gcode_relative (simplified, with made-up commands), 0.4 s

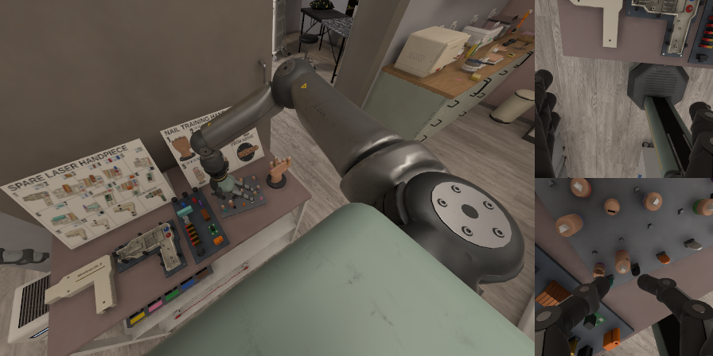R 528 -130 89, -3 -4 -100, -57 -82 5, 26, tips 0 -23 144, 23 103 129, 0 21 146, -23 103 129. L 427 340 390, 0 0 -100, 0 -100 0, 126, tips 0 76 145, 23 -74 147, 0 -74 147, -23 -74 147. Base. Head -35 53. Camera 116 -41 744, 49 -34 -80, -57 -82 0

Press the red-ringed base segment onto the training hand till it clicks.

T1 G91 G1 X-0.2 Y-1.2 Z-0.7 A0.0 B0.0 C0.0 S25.9
